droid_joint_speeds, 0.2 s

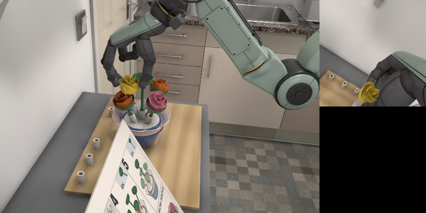R joints -21 27 110 -7 -100 9, 646 212 251, 1 1 -100, 99 15 1, 41, tips 20 24 149, 31 84 150, 8 85 149, -13 50 72. Torso joints 788. Camera 359 838 603, 27 -81 -52, -94 -34 5

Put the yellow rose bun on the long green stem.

[0.30, -0.02, 0.27, -0.03, -0.25, 0.01, 0.77, 0.000, 0.000, 0.000, 0.000, 0.000, 0.000, 0.000, 0.000, 0.000, 0.000, 0.000, 0.000, 0.000]
